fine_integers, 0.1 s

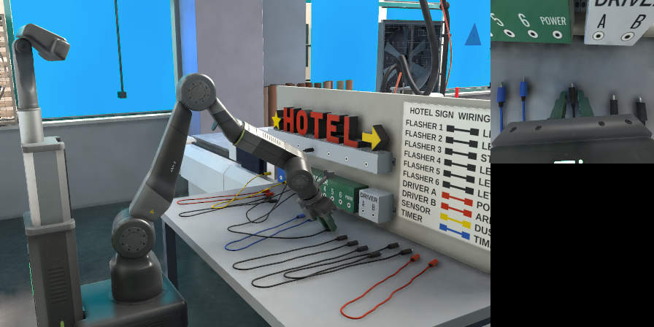R 633 -145 879, 57 9 -82, 15 -99 0, 21. Base. Camera -210 -1261 1383, 44 87 -21, 89 -45 -2
63299,-14541,87888,-29428,-2283,-9262,2108,0,0,0

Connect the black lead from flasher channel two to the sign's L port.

63456,-14561,87720,-29420,-2279,-9280,2109,13,-3,-2
